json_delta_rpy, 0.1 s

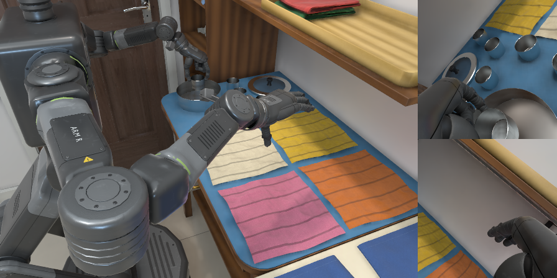R 477 -279 1022, 47 17 -86, 81 29 50, 96, tips 15 -12 123, 21 106 124, 4 106 125, -13 107 122, -28 104 102. L 457 306 870, 0 0 -100, -94 35 0, 33, tips 15 -13 124, 15 -77 125, 6 -45 62, -10 -43 56, -22 -42 50. Base. Camera 105 -822 1470, 26 75 -61, 94 -35 -3

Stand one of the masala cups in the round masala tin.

{"left": {"position": {"x": 1.2, "y": 1.8, "z": 0.2}, "grip": 0.19}}
